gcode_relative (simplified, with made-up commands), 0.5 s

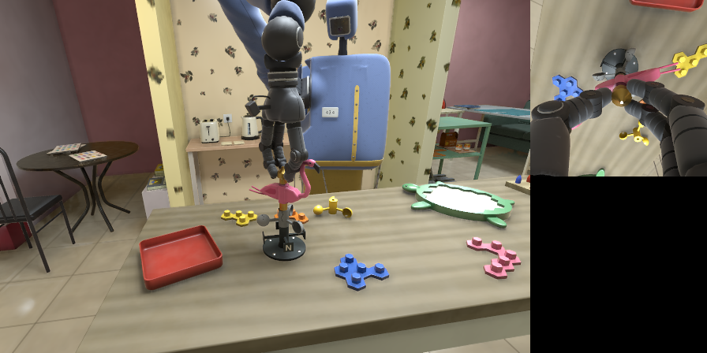R 776 -200 205, 0 0 -100, -79 -61 0, 16, tips 0 -19 176, 15 20 178, -15 19 178. Camera 1355 -154 403, -93 -14 -34, -14 99 -4

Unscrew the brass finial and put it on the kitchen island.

G91 G1 X-2.9 Y0.2 Z0.2 A-0.2 B0.0 C52.1 S1.5
